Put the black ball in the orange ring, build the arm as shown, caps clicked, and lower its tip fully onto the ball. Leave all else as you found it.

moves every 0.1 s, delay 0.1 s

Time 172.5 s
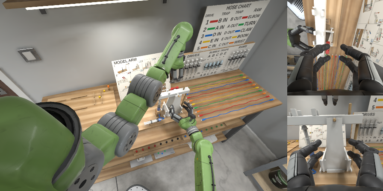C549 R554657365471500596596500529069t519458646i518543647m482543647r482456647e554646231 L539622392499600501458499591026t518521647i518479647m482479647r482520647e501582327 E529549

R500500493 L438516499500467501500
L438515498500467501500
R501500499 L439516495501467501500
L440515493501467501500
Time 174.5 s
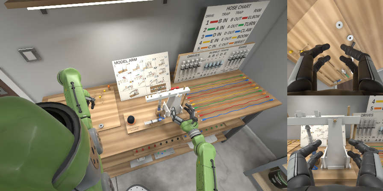C549 R556657363471500596596500529069t519458646i518543647m482543647r482456647e555645229 L416657359498600503470502405026t518521647i518479647m482479647r482521647e452613291 E529549

L452520467499468500500
L453521466499468500500
L454521466499468500500
L457520467499470500500
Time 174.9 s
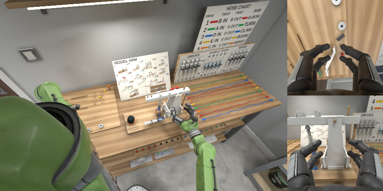C549 R556657363471500596596500529069t519458646i518543647m482543647r482456647e555645229 L395667345500600501518501402026t518521647i518479647m482479647r482521647e446615287 E529549

L462517471500474500500
L476510482500483501500
L490504492500493501500
L498500497500498501500
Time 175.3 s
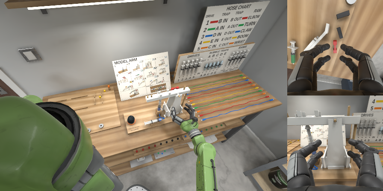C549 R556657363471500596596500529069t519458646i518543647m482543647r482456647e555645229 L379674333501600500554500416026t518521647i518479647m482479647r482521647e440616286 E529549

hold
hold
hold
hold
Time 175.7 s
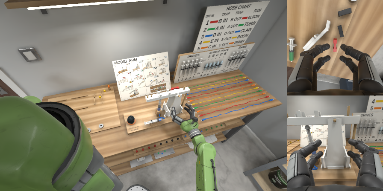C549 R556657363471500596596500529069t519458646i518543647m482543647r482456647e555645229 L378674333500600500555500417026t518521647i518479647m482479647r482521647e439616285 E529549

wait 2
L501499499
hold
L501499499
hold
